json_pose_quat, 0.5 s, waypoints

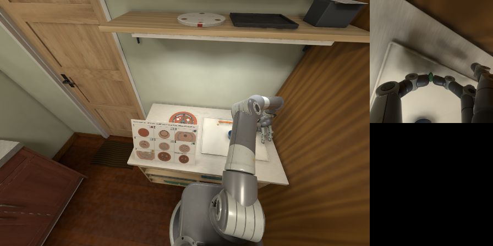R 654 -363 889, -8 -4 -100, -92 -39 9, 5, tips 0 -16 158, 30 100 173, 0 12 160, -30 101 173. Base. Camera 16 164 1703, 63 6 -77, 10 -100 0
{"arm": {"position": [0.654, -0.363, 0.889], "rotation": [0.038, 0.832, -0.552, -0.022], "gripper": 0.005, "thumb": [0.000, -0.016, 0.158], "index": [0.030, 0.100, 0.173], "middle": [0.000, 0.012, 0.160], "ring": [-0.030, 0.101, 0.173]}, "base": [0.000, 0.000, 0.000]}

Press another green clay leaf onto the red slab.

{"arm": {"position": [0.668, -0.277, 0.908], "rotation": [0.037, 0.921, -0.387, -0.015], "gripper": 0.000, "thumb": [0.000, -0.014, 0.156], "middle": [0.000, 0.007, 0.158], "ring": [-0.030, 0.101, 0.174]}}
